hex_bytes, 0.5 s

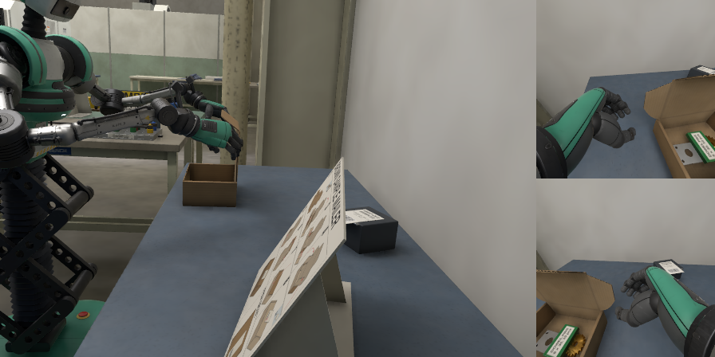R -106 230 1166, 16 70 69, 98 -19 -4, 30, tips 15 24 124, 21 69 125, 4 69 125, -12 70 121, -27 72 109. L -164 246 1613, 24 79 -57, -97 14 -22, 28, tips 15 -26 124, 21 -68 126, 4 -69 125, -12 -70 122, -27 -72 109. Base. Camera 1232, 1 26 97, 100 -6 0

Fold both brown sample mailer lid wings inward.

95A8FD8547879E48D8B04800800800800800800800800800800800800800800800A4B66284D8C3B5C764B11800800800800800800800800800800800800800800800800800800
